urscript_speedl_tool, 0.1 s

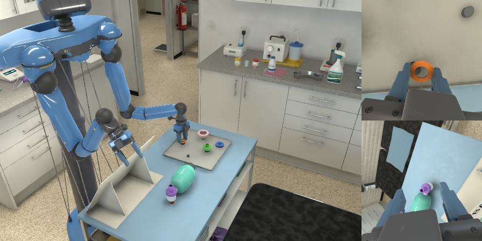R -224 882 1119, 51 82 -27, -86 50 -11, 64. L -15 1173 1676, 2 100 0, -73 2 -68, 40. Base. Camera 1222, -1 52 85, 100 2 0

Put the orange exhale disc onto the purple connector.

speedl(in_tool([0.000, 0.000, 0.000, 0.00, 0.00, 0.00]), a=5) # right
rq_move(81) # right
speedl(in_tool([0.145, 0.135, -0.119, 0.09, 0.11, 0.54]), a=5) # left
rq_move(174) # left
set_base([0.000, 0.000, 0.00])
